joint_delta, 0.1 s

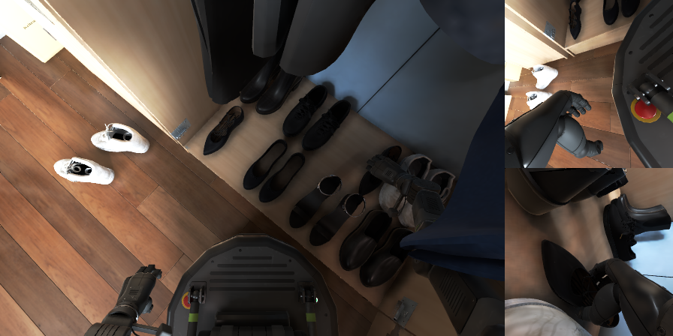R joints 44 25 17 22 86 -37 -152, 503 -504 26, 32 -41 -86, 61 78 -14, 47, tips 15 12 125, 22 76 125, 4 74 125, -12 72 121, -28 87 110. L joints -40 12 4 122 -1 -34 8, 112 287 170, -33 12 -94, -94 1 33, 63, tips 15 -8 124, 21 -86 125, 4 -86 125, -13 -86 122, -27 -88 110. Torso joints 7. Base. Head 0 46. Camera 312 -1 870, 23 0 -97, 0 -100 0

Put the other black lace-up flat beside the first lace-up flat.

R494500499510499499507485t503539489i499477494m500486495r500495499l500499500 L500500500500500500500501t500500500i500500500m500501500l499498499 B500500500
